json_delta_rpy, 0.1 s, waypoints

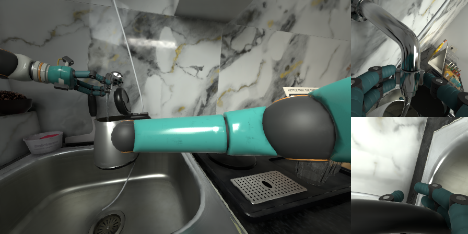R 682 -27 70, 92 -22 -32, -38 -29 -88, 20, tips 0 -17 144, 12 15 145, -12 25 147. L 701 132 262, 35 -91 -22, -78 -41 48, 38, tips 0 28 145, 12 -27 146, -12 -27 146. Base. Head -13 12. Camera 200 -21 243, 95 -22 -21, -22 -97 0

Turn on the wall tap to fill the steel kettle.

{"right": {"position": {"x": -1.1, "y": 1.0, "z": 2.6}, "rotation": {"roll": 1.5, "pitch": 0.1, "yaw": 0.4}, "grip": 0.03, "thumb": {"thumb_x": 0.0, "thumb_y": 1.9, "thumb_z": -0.5}, "index": {"index_x": 0.0, "index_y": -0.7, "index_z": -0.2}, "middle": {"middle_x": 0.0, "middle_y": -9.5, "middle_z": -2.0}}, "left": {"position": {"x": 0.4, "y": 1.8, "z": 2.2}, "rotation": {"roll": -0.3, "pitch": -0.3, "yaw": 0.3}, "grip": 0.19, "thumb": {"thumb_x": 0.0, "thumb_y": -20.4, "thumb_z": -7.0}, "index": {"index_x": 0.0, "index_y": 14.5, "index_z": -4.4}, "middle": {"middle_x": 0.0, "middle_y": 14.4, "middle_z": -4.4}}, "base": {"forward": 0.3, "left": 0.0, "turn_left": 0.0}}
